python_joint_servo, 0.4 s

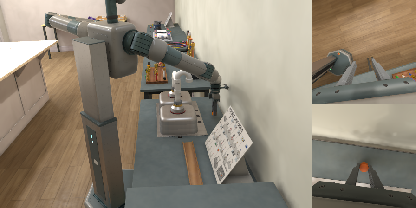R joints 60 22 -91 49 -105 63 -109, 702 -246 42, 0 -1 -100, -65 -76 0, 33. L joints 63 113 -72 127 94 -78 -35, 281 590 407, 0 0 -100, 77 64 0, 60. Torso joints 849. Base. Camera -807 -1394 984, 58 70 -42, 76 -65 -4
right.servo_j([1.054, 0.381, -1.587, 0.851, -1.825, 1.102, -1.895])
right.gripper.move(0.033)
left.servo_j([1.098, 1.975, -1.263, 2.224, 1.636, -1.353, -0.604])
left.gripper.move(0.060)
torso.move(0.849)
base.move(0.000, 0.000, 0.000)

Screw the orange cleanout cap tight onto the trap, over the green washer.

right.servo_j([1.191, 0.551, -1.609, 1.274, -1.826, 1.256, -1.908])
right.gripper.move(0.023)
left.servo_j([1.098, 1.975, -1.264, 2.223, 1.636, -1.352, -0.605])
